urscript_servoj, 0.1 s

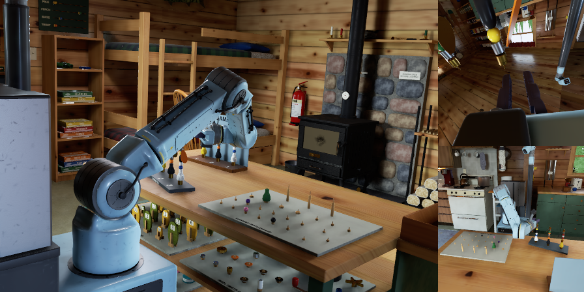R joints 1 54 31 80 -6 138 0, 479 267 186, -86 51 1, -51 -86 0, 20. Torso joints 464. Base. Camera -427 -871 432, 67 72 -19, 74 -67 6
servoj([0.0202, 0.9442, 0.5368, 1.4014, -0.1057, 2.4103, -0.0030])
rq_move(186)
set_torso([0.464])
set_base([0.000, 0.000, 0.0000])

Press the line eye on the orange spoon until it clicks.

servoj([0.0362, 0.8804, 0.5743, 1.3675, -0.1161, 2.4832, 0.0377])
rq_move(113)
set_base([0.000, 0.000, -0.0003])
